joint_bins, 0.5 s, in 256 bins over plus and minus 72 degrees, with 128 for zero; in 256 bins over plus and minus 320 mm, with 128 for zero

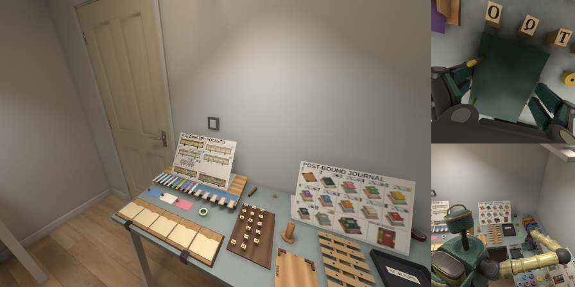R joints 115 54 52 114 -84 -67 -77, 676 -286 15, 1 1 -100, -76 -65 -1, 112. Torso joints 559. Base. Head 65 23. Camera 90 83 644, 39 83 -39, 90 -43 0

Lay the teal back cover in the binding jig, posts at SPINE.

128 128 128 128 128 128 128 221 128 128 128 128 128 128
